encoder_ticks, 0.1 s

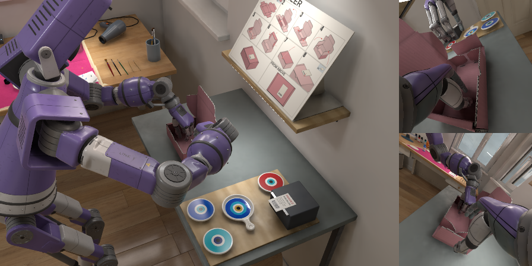R joints 90 47 -77 86 116 -57 -62, 508 -113 917, -1 17 -98, 9 98 17, 75, tips 15 3 125, 21 92 125, 4 94 125, -12 92 122. L joints 51 21 -30 90 53 -73 -35, 509 62 818, 0 -1 -100, -45 89 -1, 7, tips 15 -32 124, 15 -63 126, 7 -44 75, -10 -40 66. Torso joints 451. Base. Camera 45 -1029 1891, 33 67 -66, 90 -44 0
3069,2587,1171,3028,3363,1405,1345,75,15,3,125,21,92,125,4,94,125,-12,92,122,2633,2285,1701,3072,2647,1221,1653,7,15,-32,124,15,-63,126,7,-44,75,-10,-40,66,451,0,0,2048

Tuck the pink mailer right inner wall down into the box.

3066,2583,1171,3014,3366,1397,1339,69,15,5,124,21,87,125,4,89,125,-12,87,122,2628,2285,1699,3058,2647,1227,1642,5,14,-32,125,15,-61,125,7,-43,74,-10,-40,66,451,0,0,2048
